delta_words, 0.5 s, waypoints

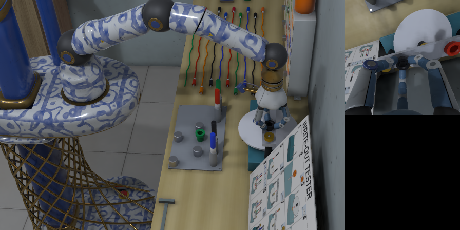R 205 1160 1182, 0 100 0, 81 0 59, 26, tips 0 -20 146, 18 11 146, -19 11 146. Base. Camera 1302, -5 68 73, 100 7 0

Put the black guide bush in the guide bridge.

R down 5 close 15t500509496i489493495m510494495
